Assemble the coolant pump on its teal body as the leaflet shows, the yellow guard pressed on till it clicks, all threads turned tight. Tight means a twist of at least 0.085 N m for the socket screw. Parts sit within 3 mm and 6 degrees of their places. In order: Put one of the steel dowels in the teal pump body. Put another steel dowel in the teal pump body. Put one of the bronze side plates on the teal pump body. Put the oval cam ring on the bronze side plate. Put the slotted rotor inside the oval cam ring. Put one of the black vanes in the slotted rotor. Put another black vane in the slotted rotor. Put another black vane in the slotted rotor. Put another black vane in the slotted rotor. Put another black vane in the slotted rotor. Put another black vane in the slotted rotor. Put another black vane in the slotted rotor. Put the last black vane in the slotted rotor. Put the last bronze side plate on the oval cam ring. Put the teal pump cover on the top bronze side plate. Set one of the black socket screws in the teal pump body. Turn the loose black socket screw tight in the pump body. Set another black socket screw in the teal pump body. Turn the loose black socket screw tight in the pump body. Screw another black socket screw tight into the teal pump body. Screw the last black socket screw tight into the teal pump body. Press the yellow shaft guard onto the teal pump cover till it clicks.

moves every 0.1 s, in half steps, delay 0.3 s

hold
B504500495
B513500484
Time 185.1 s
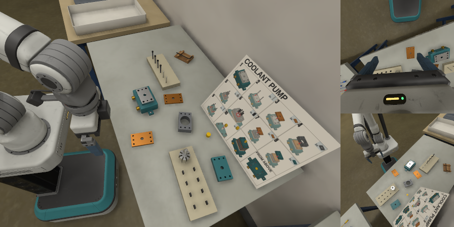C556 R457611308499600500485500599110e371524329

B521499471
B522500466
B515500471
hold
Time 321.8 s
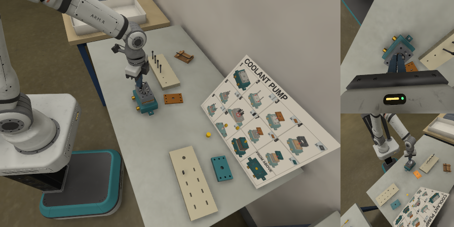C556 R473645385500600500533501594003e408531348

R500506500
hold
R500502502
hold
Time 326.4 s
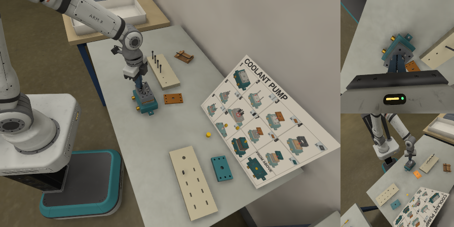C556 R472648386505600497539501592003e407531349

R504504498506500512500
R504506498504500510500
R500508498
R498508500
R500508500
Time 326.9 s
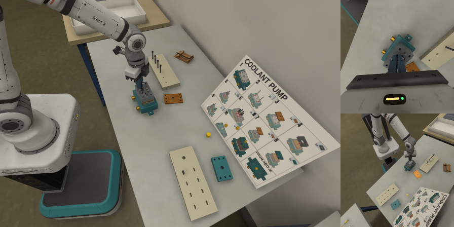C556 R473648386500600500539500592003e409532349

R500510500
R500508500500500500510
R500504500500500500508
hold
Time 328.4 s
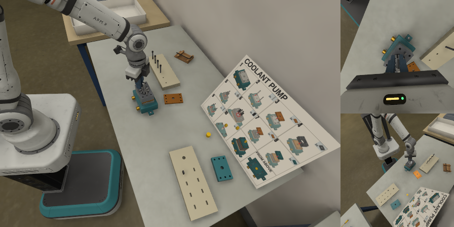C556 R473646385499600500540501592011e409532349

R526418452500518500500
R534444434500518500504
R546474416500520500500
R555498402498524500500
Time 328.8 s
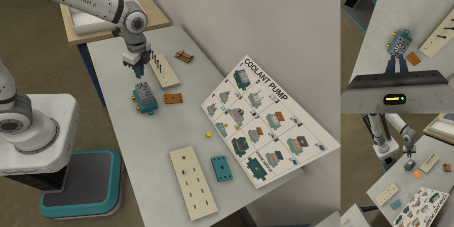C556 R475626381499600500549500587011e401529344

R557518396498526500500
R557530396498526500500
R557536394500526500500
R557538394500526498503
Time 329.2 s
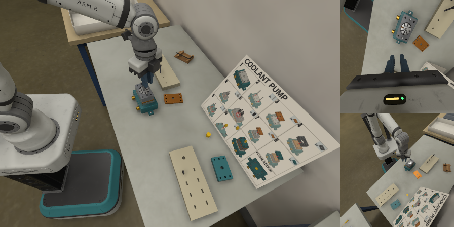C556 R485622362499600500563500577015e402528339

R557536394498526498500
R557536396498526500500
R559538396498526500500
R559542396498526498500
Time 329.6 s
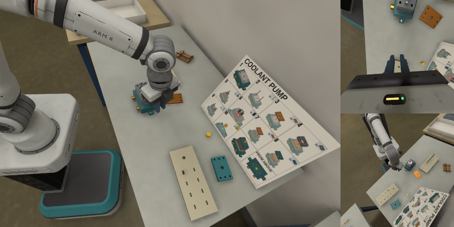C556 R498629339499600501577500563015e412531334

R555550398498524498500
R551560404498522498500
R544574418498520498500
R536582436500518500500
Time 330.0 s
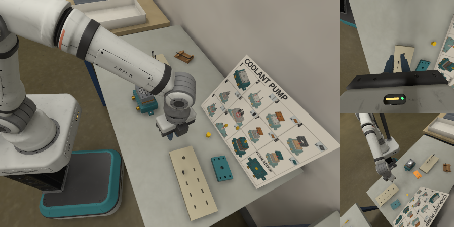C556 R510637317499600501588500547018e425538326

R524580460500514500500
R514570478498510498500
R504548492498506498500
R500530498
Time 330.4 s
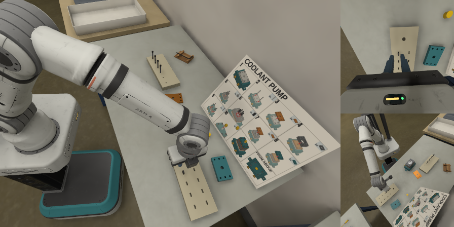C556 R519653300499600501594501534018e438548317

R500514500
hold
hold
hold
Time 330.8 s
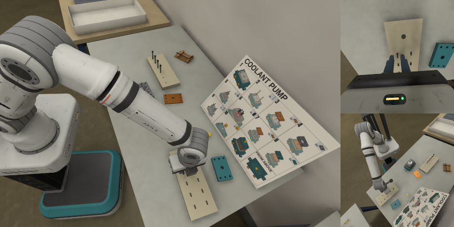C556 R520663299500600500595500530018e444553315

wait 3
R500508500
R500518500
R500520500
R500516498
R498510500
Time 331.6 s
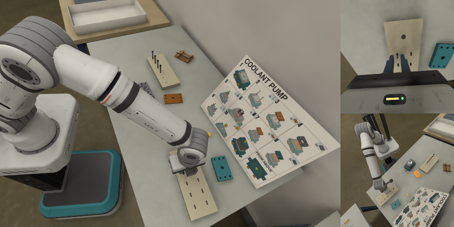C556 R520664299500600500595500530018e444554315

R498504500
hold
R500498500500500500482
hold
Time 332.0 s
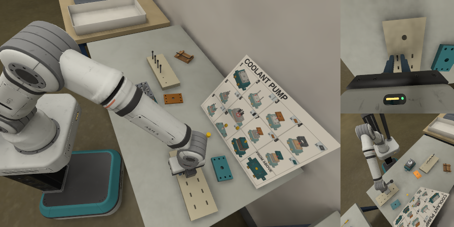C556 R520667299500600500595500530018e446555314

hold
R500500500
hold
hold
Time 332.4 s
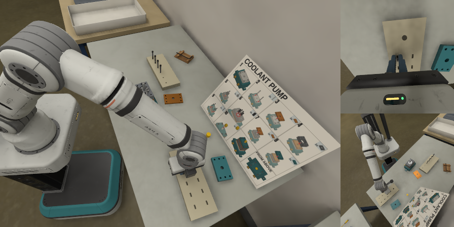C556 R520667299500600500595500530004e446555314

R500484500
R498466500
R494450508500492500500
R488442522500484500500
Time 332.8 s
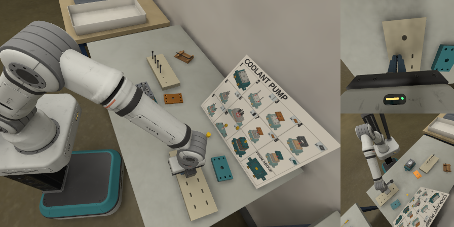C556 R520667299500600500595500530003e446555314

R472438550500472500500
R458438574500462500500
R447446594500452500500
R441458602500444502500
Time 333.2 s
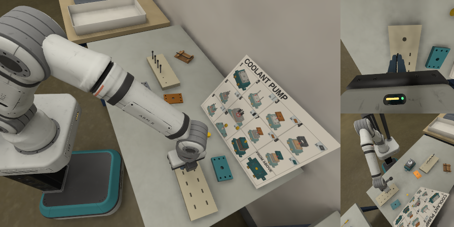C556 R518656302500600500592500538003e441550316

R439466606500440502500
R437468608500438500500
R437470610502434500500
R437470610502432502500
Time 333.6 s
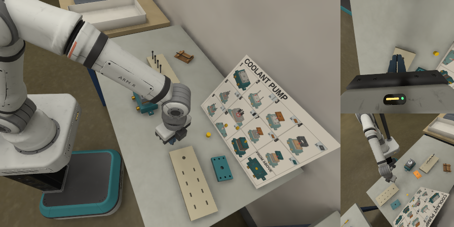C556 R506645322500600499571500570003e428540326

R439472608500434502500
R439472610500436502500
R437476610500438502500
R439482608502440500500
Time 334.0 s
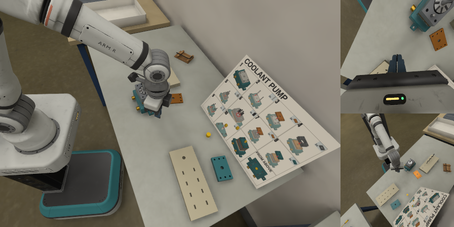C556 R493639346501600500529500596003e415533334

R443498600502448500500
R449514588500458502500
R466536566500468502500
R480548542502476500500
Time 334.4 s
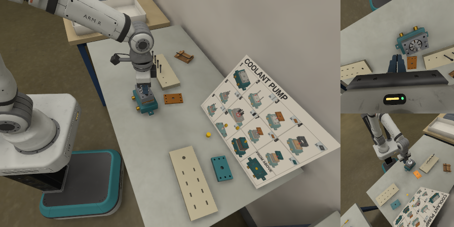C556 R480634369501600500484500599003e405529340

R490544520502486500500
R496530506
R498516500500498500500
hold
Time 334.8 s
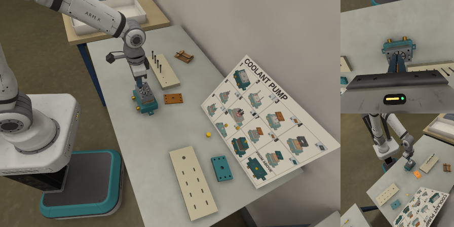C556 R473642381500600500463500593003e405530345

hold
hold
hold
hold
hold
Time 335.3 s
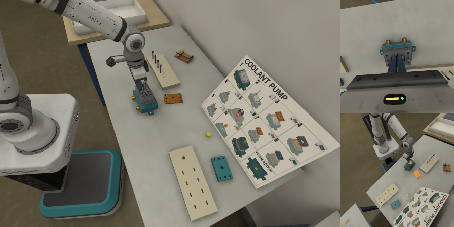C556 R472645382500600500461500592003e406531347

R500502502502500494500
R500504502506500484500
R500506502510500478500
R500506502
R500506500502500494500
hold
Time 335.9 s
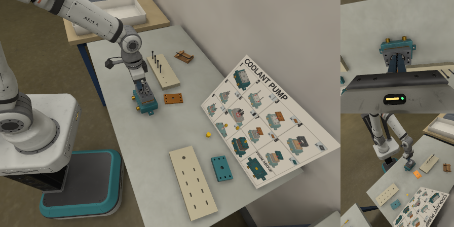C556 R473646382508600503462500592003e404530346

R500502498500500500500
hold
R502500498
R498500498
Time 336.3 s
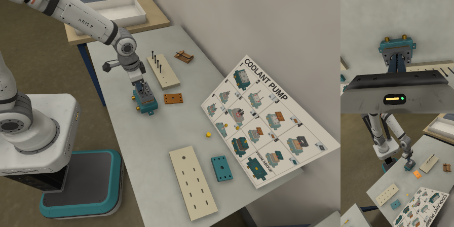C556 R472647382513599505462500592003e402529345

R494502498
R496502500498500506500
R500502502496500514500
R500502500496500512500
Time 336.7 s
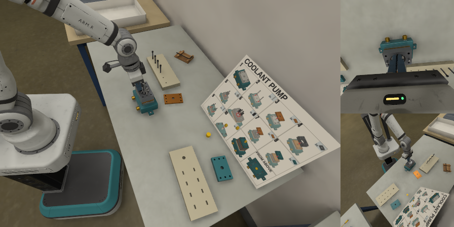C556 R472647382512599505462500592003e403529345

hold
R498500500
R498500500
hold
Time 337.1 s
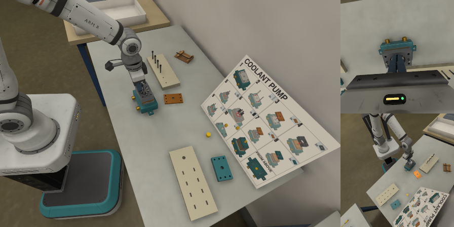C556 R472648382506600503462500592003e405530346

R500502500496500506500
R502506500494500512500
R502508500496500510500
R502508500
R500508500
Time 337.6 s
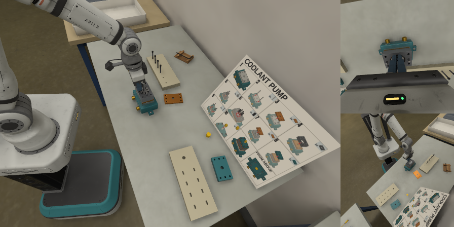C556 R472648382505600502462500592003e406530347

R500510500
R500510500
R500508500500500500510
R500504500500500500508
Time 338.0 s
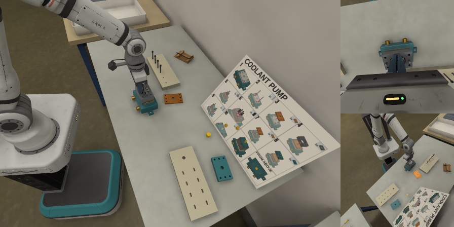C556 R473649382500600500462500592003e409532348

hold
hold
hold
hold
